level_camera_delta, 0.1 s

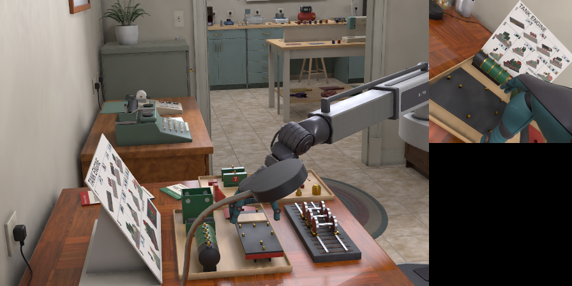R 85 581 1375, 0 100 0, -99 0 -10, 93, tips 15 -10 122, 24 103 119, 7 105 123, -9 31 78, -18 32 70. Base. Camera 659, -1 26 96, 100 3 0

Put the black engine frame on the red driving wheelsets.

R501511499t500500500i500500500m500500500r500500500l501500500 B500500500
